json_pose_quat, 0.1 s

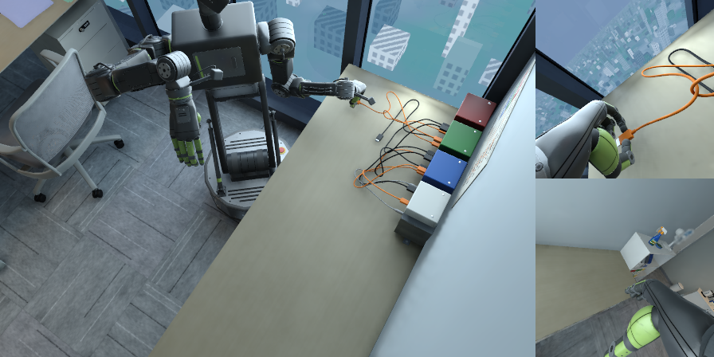R 501 -50 526, 0 0 -100, 100 0 0, 96, tips 15 -12 123, 21 106 124, 4 106 125, -13 107 122, -28 104 102. L 78 515 24, -2 0 -100, 80 -60 -2, 4, tips 17 -31 107, 20 -57 110, 6 -45 63, -10 -43 56, -22 -42 51. Base. Camera 1136 160 1526, -45 -3 -89, 10 99 -8
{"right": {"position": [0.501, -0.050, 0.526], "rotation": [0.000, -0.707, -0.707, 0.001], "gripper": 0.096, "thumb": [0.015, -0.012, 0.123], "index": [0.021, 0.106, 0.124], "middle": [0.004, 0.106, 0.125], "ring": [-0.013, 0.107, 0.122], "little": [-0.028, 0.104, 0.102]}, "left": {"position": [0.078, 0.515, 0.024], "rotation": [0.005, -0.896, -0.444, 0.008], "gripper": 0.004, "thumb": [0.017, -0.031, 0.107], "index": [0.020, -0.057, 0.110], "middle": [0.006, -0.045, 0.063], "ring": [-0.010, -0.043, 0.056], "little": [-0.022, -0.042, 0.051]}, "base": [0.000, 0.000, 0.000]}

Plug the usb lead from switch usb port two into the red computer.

{"left": {"position": [0.071, 0.514, 0.007], "rotation": [0.002, -0.898, -0.440, 0.012], "gripper": 0.000, "thumb": [0.018, -0.036, 0.103], "index": [0.021, -0.045, 0.102], "middle": [0.006, -0.044, 0.064], "little": [-0.021, -0.041, 0.051]}}
